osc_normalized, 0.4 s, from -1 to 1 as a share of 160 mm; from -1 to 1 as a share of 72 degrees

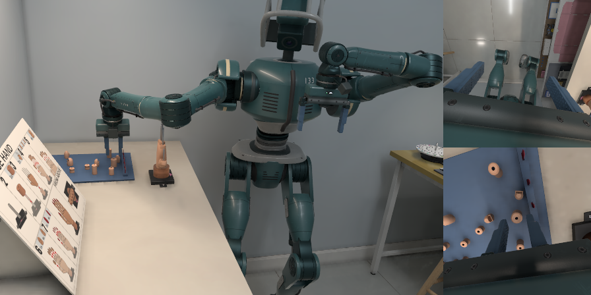R 82 -602 70, -18 -3 -98, -19 98 1, 33. L 349 44 280, 0 0 -100, 0 -100 0, 110. Base. Camera 1390 -327 586, -94 8 -34, 6 100 7

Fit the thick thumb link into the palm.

[0.004, -0.010, -0.055, 0.000, 0.000, 0.000, 0.41, 0.000, 0.000, 0.000, 0.000, 0.000, 0.000, -1.00, 0.000, 0.000, 0.000]
